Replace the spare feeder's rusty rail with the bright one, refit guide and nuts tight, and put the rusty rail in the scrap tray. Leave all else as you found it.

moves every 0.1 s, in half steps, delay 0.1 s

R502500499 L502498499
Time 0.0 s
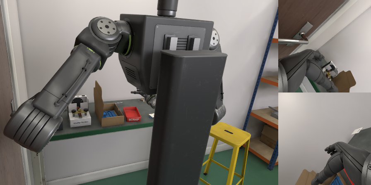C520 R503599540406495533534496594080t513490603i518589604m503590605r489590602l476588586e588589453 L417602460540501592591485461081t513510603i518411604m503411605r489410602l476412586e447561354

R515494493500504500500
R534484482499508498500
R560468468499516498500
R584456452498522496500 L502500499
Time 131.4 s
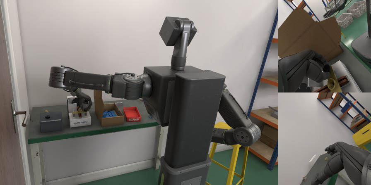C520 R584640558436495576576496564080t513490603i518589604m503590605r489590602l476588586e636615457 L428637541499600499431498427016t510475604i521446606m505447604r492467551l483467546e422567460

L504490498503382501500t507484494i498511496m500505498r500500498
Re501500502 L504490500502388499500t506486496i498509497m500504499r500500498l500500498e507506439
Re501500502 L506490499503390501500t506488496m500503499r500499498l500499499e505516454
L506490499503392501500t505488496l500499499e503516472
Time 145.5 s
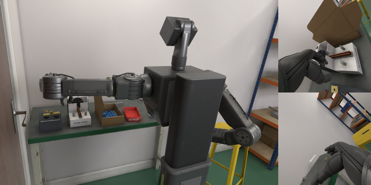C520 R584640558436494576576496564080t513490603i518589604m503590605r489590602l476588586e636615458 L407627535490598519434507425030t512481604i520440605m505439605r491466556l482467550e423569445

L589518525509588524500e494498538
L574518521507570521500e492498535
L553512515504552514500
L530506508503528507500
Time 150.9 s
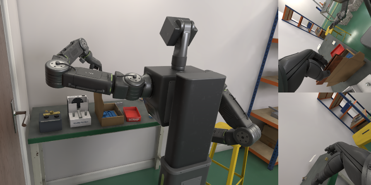C520 R584640558436494576576496564080t513490603i518589604m503590605r489590602l476588586e636615457 L444579544487595527408499460008t513471604i520451606m505451605r492465547l482465543e423557455

hold
hold
hold
L504498498
hold
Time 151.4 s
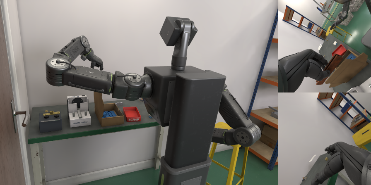C520 R584640558436495576576496564080t513490603i518589604m503590605r489590602l476588586e636615457 L444579544488595527408500460008t513471604i520451606m505451605r492465547l482465543e423557455

L505498497
hold
hold
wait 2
B500492500
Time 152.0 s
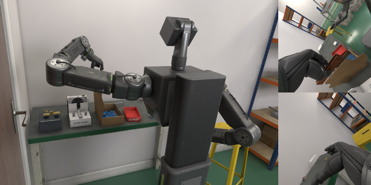C520 R584640558436495576576496564080t513490603i518589604m503590605r489590602l476588586e636615457 L445579544488595527408500460008t513471604i520451606m505451605r492465547l482465543e423557455

B499478500
B499461500
B499448501
B500441501
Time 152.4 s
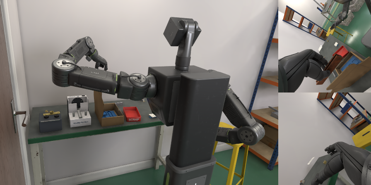C520 R596640563436495576576496564080t513490603i518589604m503590605r489590602l476588586e649615463 L457579549488595527408500460008t513471604i520451606m505451605r492465547l482465543e435557460

B499440501
Lt501489497i498508497m500506497r499499500 B499444500
B499453500
B500468500
